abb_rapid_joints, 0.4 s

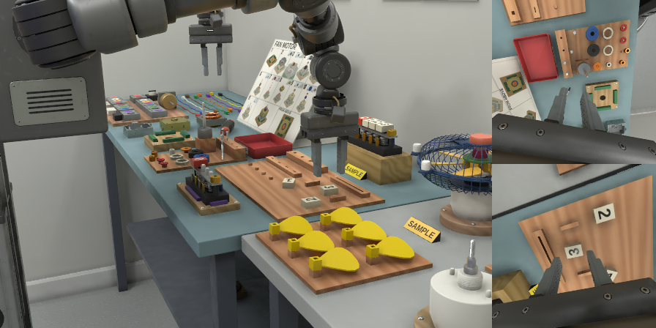R joints 103 6 -125 81 -59 17 77, 577 -102 912, 0 0 -100, -100 1 0, 42. L joints 132 47 -126 120 -74 22 -131, 450 350 1073, 0 0 -100, -95 31 0, 24. Torso joints 748. Base. Camera 69 -1175 1274, 28 92 -28, 95 -30 -3
T_ROB_R: MoveAbsJ [102.9,6.0,-124.8,81.4,-58.6,17.4,77.0], vmax, fine, tool0;
T_ROB_R: g_MoveTo 42.5;
T_ROB_L: MoveAbsJ [131.7,47.2,-125.9,119.5,-74.0,21.9,-131.4], vmax, fine, tool0;
T_ROB_L: g_MoveTo 23.7;
Set_torso [748.1];
Set_base [0.0,0.0,0.0];

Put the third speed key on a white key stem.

T_ROB_R: MoveAbsJ [100.0,5.5,-125.5,79.7,-57.4,15.7,76.3], vmax, fine, tool0;
